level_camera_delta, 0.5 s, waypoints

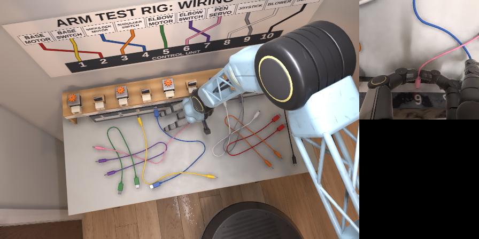R 56 1133 370, -13 99 10, -96 -10 -27, 1, tips 0 -14 157, 30 114 166, 0 10 160, -30 116 164. Base. Camera 1157, 0 96 30, 100 0 0

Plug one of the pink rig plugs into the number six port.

R495496513500500500499t500503498i500488508m500492496r500489507 B500500500
